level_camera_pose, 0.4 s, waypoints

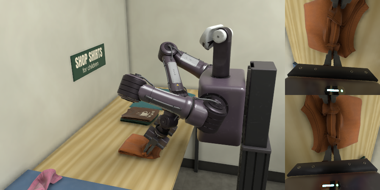R 49 721 1286, -49 85 20, -79 -53 31, 7. L -4 720 1163, -49 85 20, 79 53 -31, 6. Base. Camera 1539, -1 35 94, 100 4 0
R512680572451585520421447531007 L499680541451585520579553469006 B500500500

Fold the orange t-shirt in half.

R512680572451585520421447531005 L499680541451585520579553469005
